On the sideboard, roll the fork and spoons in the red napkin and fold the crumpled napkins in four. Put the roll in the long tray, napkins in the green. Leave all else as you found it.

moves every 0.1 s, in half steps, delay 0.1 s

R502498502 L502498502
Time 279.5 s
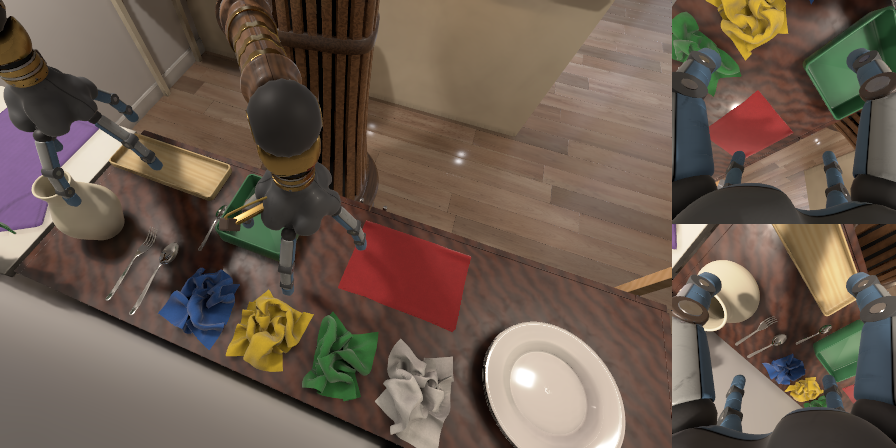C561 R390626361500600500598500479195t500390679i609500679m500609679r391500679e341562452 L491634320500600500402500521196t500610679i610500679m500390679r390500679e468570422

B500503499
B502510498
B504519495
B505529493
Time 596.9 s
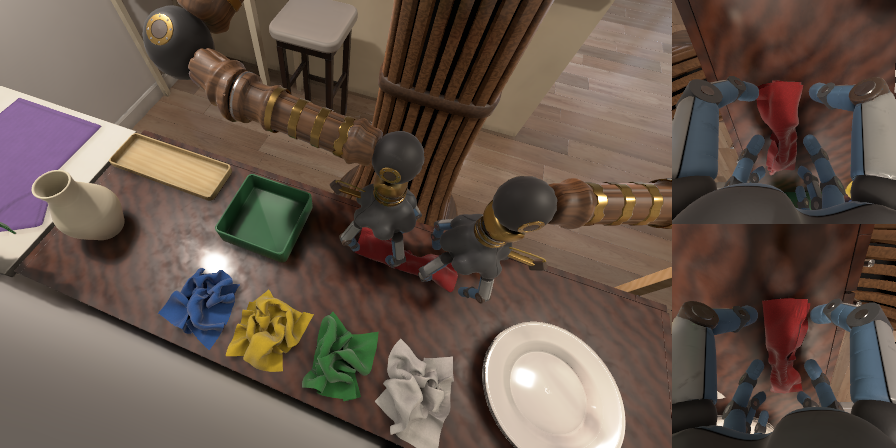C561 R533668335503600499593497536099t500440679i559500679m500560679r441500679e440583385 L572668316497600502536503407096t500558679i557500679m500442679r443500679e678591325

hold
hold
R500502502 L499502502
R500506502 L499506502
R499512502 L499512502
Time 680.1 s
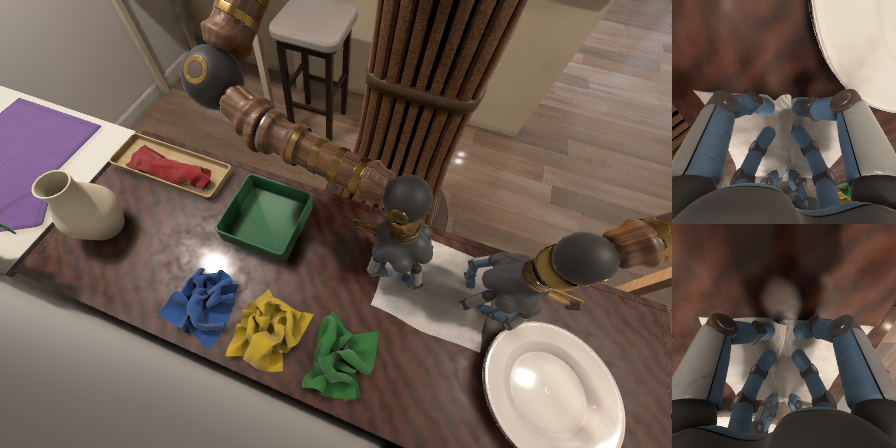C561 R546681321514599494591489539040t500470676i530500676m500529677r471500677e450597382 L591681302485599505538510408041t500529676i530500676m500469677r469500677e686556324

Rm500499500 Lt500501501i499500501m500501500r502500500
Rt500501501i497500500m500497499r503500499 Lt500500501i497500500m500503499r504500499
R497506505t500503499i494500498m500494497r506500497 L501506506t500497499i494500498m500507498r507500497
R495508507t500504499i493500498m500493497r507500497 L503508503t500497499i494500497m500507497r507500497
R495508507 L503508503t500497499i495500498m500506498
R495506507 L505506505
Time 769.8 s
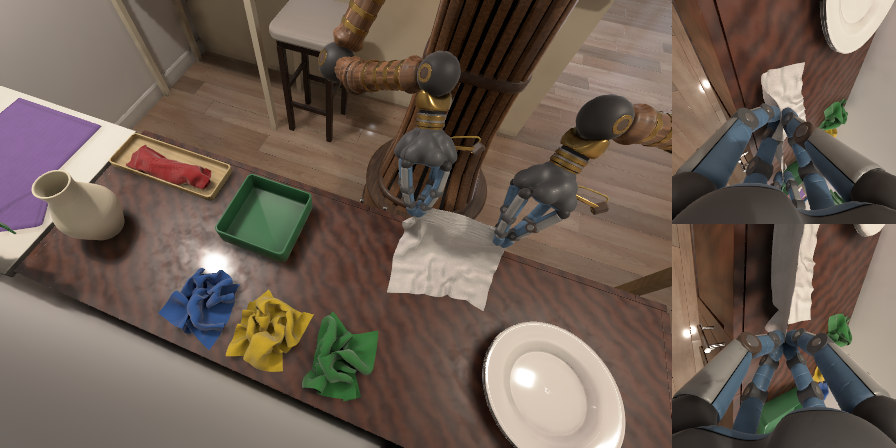C561 R554658349496579439420461455000t500489681i513503682m500508682r490499681e509651472 L602658330462579452541468415000t500507682i515496682m502489684r488499683e730621378

R509522523494506501500 L504522520493496497500
R509524523496506501500 L504524520493496497500
R509524521496504501500 L504524520492498500500t500488494i484504492m498518491r517501492
R509524521496504501500t500511494i484497491m500486493r513501492 L504524520492498500500t500490495i488504494m498515493r513501494
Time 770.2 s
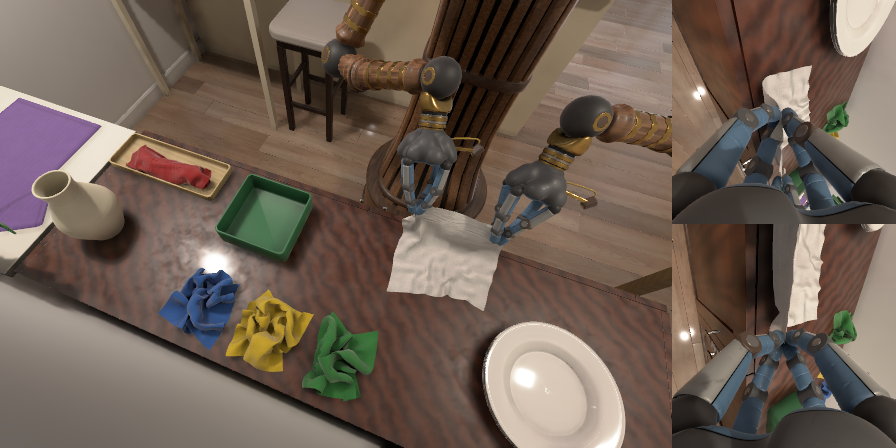C561 R556663354492576436418458460000t500489681i513503682m500508682r490499681e511653479 L603663333465577446543462418000t500507682i515496682m502489684r488499683e730625382

R508524519495504503500t500510495i486497493m500488494r512501494 L506524517494498499500
R508526517495502503500t500509496i488497494m500490495r510501495 L505524515494498499500
R505528515494500501500 L503526514494500501500e507514523
R503528516494500501500m500489495 L503528512495500503500
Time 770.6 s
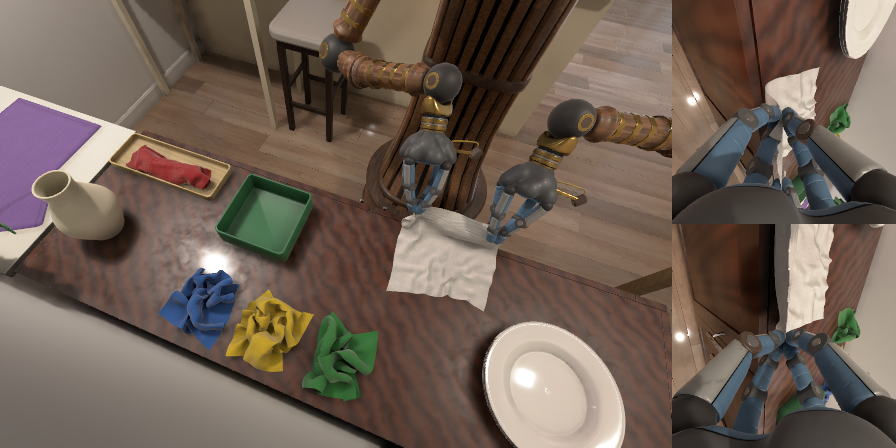C561 R559669358489573433418455465001t500488681i513503682m500509682r489499681e508652485 L605670337466573441544457421000t500507682i515496682m502489684r488499683e732627386

R503528514494500501500t500509495i487497493r512501494 L505526511493500504500
R505528511495500503500 L505526511492500502500
R505526511495500503500 L505524511494500501500
R504520509494500501500 L502518510
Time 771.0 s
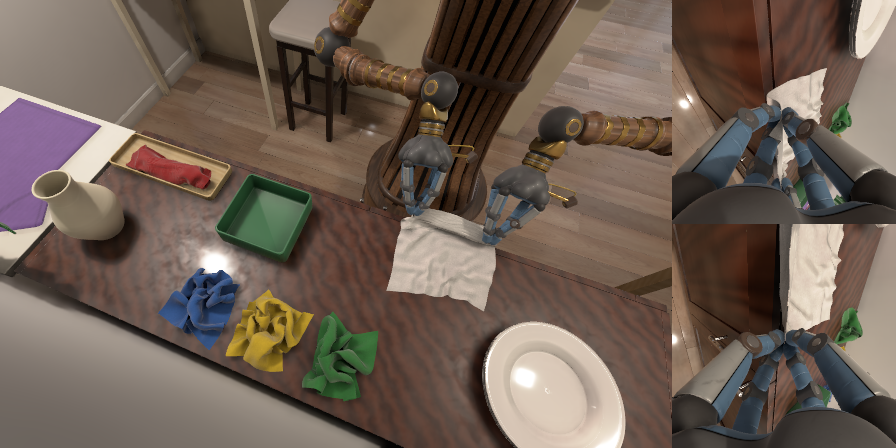C561 R559676360487570429419452467001t500489681i513503682m500509683r489499682e505651489 L605676339464569438545454423000t500507682i515496682m502489684r488499683e734629392

R502514508 L502512508498500500500
R499508506 L501506504
L500502502
hold
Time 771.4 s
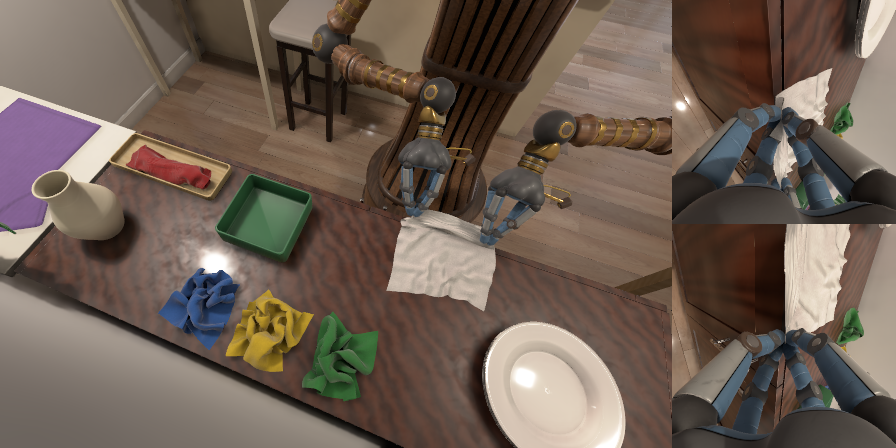C561 R560680362487568428419451469001t500489681i513503682m500509683r489499682e503650491 L606679340464568436545453424000t500507682i515496682m502489684r488499683e735630393

hold
Lt500490496
Rt500503497i494497495m500496497r505501496 Lt500497498i494504495m498508496r507501495
Rt500492498i506497497m500509498r492501498 Lt500505498i505504497m498494497r494501497
R500500502498500500500t500485499i514498498m500515498r480501501 Lt500518497i514504499m498491494r482501499
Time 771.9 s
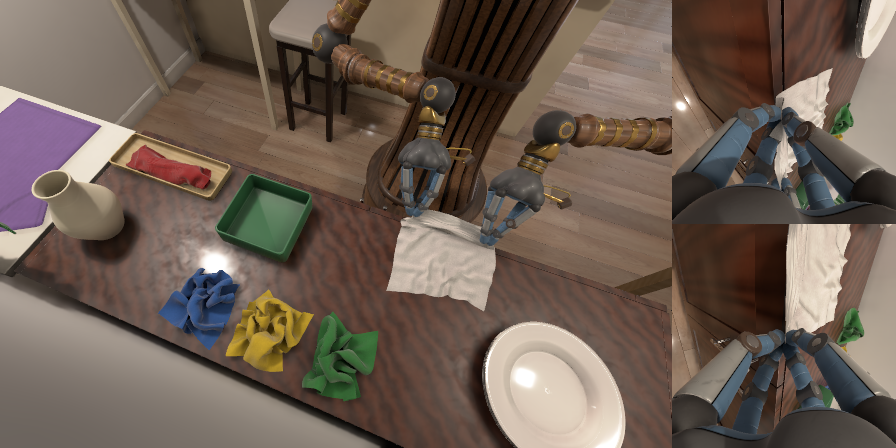C561 R560680362487568428419451468001t500488681i513502682m500509683r489499681e503650491 L606679340464568436545453424000t500508683i515496682m502489684r488499683e735630393

Rt500484500i515499498m500516497r485501498 Lt500520498i513502499m498488494r484500497
Rt500491499i511500500m500514499 Lt500519500i510500499m499483498r488500498
Rt500497499 Lt500506499i503500499m500489501r496500498
Ri501500500
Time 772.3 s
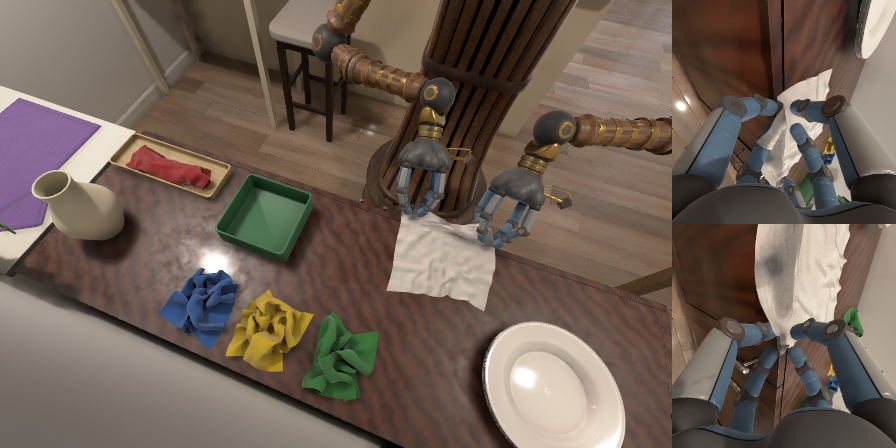C561 R560680362487567427419450469032t500472680i527500678m500524679r474500679e503650491 L606679340464568436545453424030t500528680i527500679m500478677r473500679e735630393

Lr501500500
R501498504 L503500503
R501500506 L505500505
R502502510 L508502507
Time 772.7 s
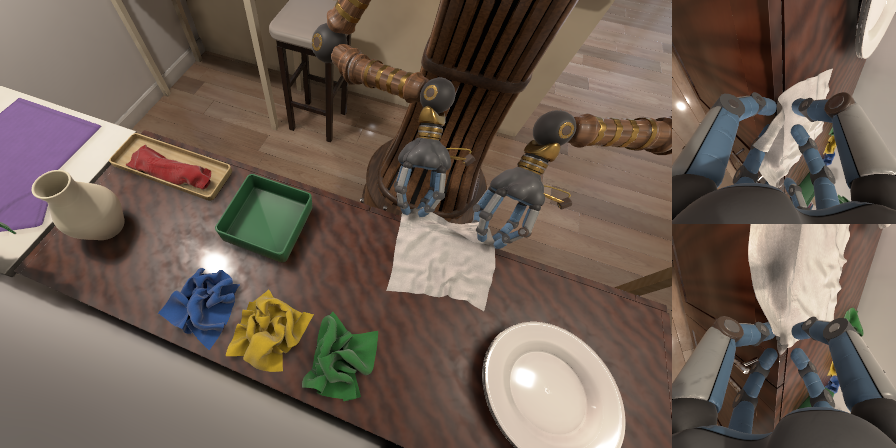C561 R560680362487567427419450469036t500472679i528500679m500528679r473500678e503650491 L606679340464568436545453424037t500528679i528500679m500472679r472500679e735630393

R505502513 L508504510
R505502515 L511504512
R506504517 L513506513
R506506519 L516508515
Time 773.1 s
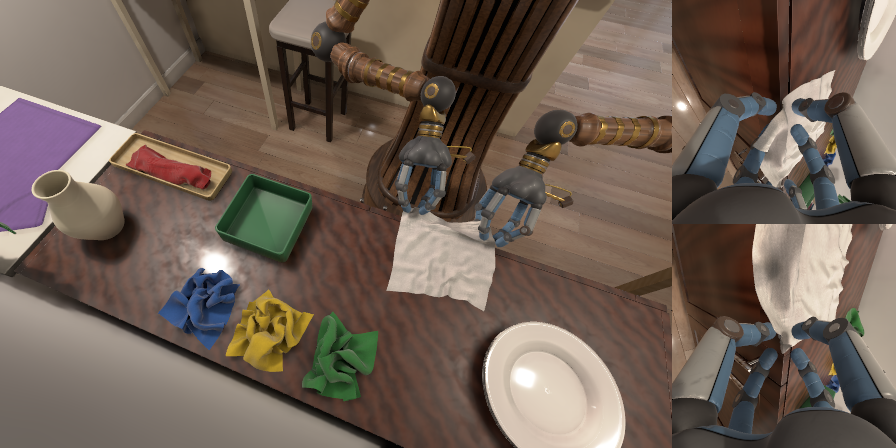C561 R561680364487567427419450469036t500472679i528500679m500528679r472500678e502649492 L608680342464568436545453424037t500528679i528500679m500472679r472500679e737629395

R506506519 L515506513e514498517
R506504519 L513506513e514498517
R506504519 L516506515e515494511
R505504515 L516506515
